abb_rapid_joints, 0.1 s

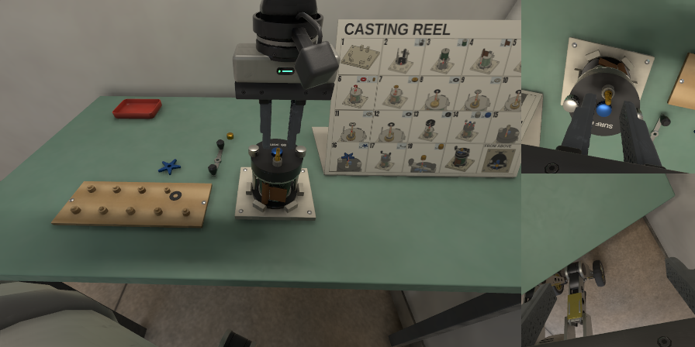R joints 130 64 -103 95 -71 111 -148, 400 -357 1075, 0 0 -100, 0 -100 0, 110. L joints 128 33 -108 110 121 -84 91, 371 103 1009, 1 0 -100, -34 94 0, 25. Torso joints 329. Base. Head 22 45. Camera 115 30 1204, 65 26 -71, 37 -93 0
T_ROB_R: MoveAbsJ [129.6,64.5,-102.8,94.9,-70.7,111.4,-147.8], vmax, fine, tool0;
T_ROB_R: g_MoveTo 110.0;
T_ROB_L: MoveAbsJ [128.3,32.9,-108.2,110.3,120.8,-83.6,90.7], vmax, fine, tool0;
T_ROB_L: g_MoveTo 25.4;
Set_torso [329.2];
Set_base [0.0,0.0,0.0];
Set_head [21.7,45.3];

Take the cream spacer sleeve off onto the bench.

T_ROB_L: MoveAbsJ [128.0,33.0,-108.3,110.6,120.4,-83.2,90.8], vmax, fine, tool0;
Set_base [-0.2,0.0,0.0];
